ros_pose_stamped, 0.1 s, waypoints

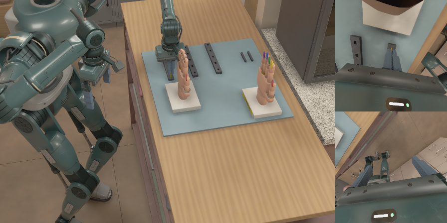R 353 -298 1219, 0 0 -100, 0 -100 0, 110. L 417 189 925, 0 1 -100, -87 -50 -1, 2. Base. Camera 892 -1263 2215, -23 67 -70, 95 32 0
right_pose: {position: {x: 0.3525, y: -0.2983, z: 1.2188}, orientation: {x: 1.000, y: 0.000, z: 0.002, w: 0.001}}
right_gripper: {position: 0.1100}
left_pose: {position: {x: 0.4169, y: 0.1891, z: 0.9255}, orientation: {x: -0.865, y: 0.501, z: 0.001, w: 0.005}}
left_gripper: {position: 0.0015}
base: {forward: 0.0000, left: 0.0000, turn_left: 0.000}

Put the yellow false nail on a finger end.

right_pose: {position: {x: 0.3530, y: -0.2979, z: 1.2191}, orientation: {x: 1.000, y: 0.000, z: 0.000, w: 0.000}}
left_pose: {position: {x: 0.4174, y: 0.1882, z: 0.9442}, orientation: {x: -0.865, y: 0.501, z: -0.003, w: 0.002}}
left_gripper: {position: 0.0003}
base: {forward: -0.0001, left: 0.0001, turn_left: 0.000}
